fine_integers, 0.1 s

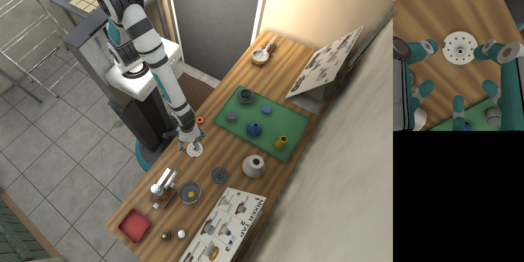R 416 -115 136, 0 0 -100, 12 99 0, 79, tips 0 -54 147, 42 -14 147, 26 36 147, -26 36 147, -42 -14 147. Base. Camera 721 -396 1066, -30 33 -90, 84 54 -8
41620,-11529,13555,-1843,-31329,-59,7887,0,-5399,14704,4232,-1370,14708,2580,3562,14708,-2588,3599,14707,-4233,-1370,14709,0,0,0

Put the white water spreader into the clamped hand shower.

41705,-10829,10253,-2128,-31323,27,6689,0,-4397,14704,3682,-1222,14708,2333,3174,14703,-2286,3224,14702,-3684,-1221,14708,-14,-19,-1
